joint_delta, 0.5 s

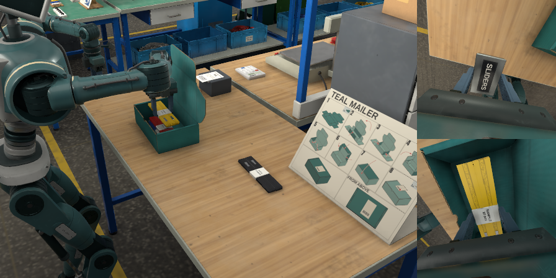R joints 93 12 -103 84 95 -79 -19, 468 -6 98, -1 -1 -100, 100 1 -1, 53. L joints 89 78 -89 140 90 -89 69, 294 268 146, 0 -2 -100, 12 -99 2, 55. Torso joints 430. Base. Camera 4 -1345 849, 37 76 -53, 89 -45 -1

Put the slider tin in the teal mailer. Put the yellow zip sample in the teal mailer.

R458487463478469550498490 L507500506500510493500490 T495 B500500500
